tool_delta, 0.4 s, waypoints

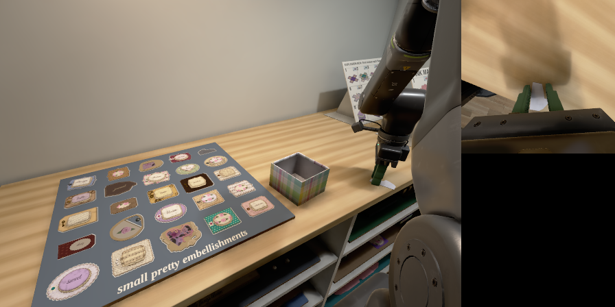R 426 391 536, -1 100 0, 50 0 87, 28. Base. Camera 403, -1 49 87, 100 1 0

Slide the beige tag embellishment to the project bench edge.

R478501502500500500500 B500500500
